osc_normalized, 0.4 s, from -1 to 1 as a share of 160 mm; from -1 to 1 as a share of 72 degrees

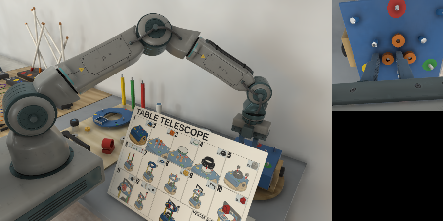R 539 -418 107, 0 1 -100, 6 -100 -1, 29. Base. Camera -198 -623 619, 72 53 -45, 60 -80 1

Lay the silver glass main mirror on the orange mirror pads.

[0.003, 0.005, 0.129, 0.000, 0.000, 0.000, 0.46, 0.000, 0.000, 0.000]
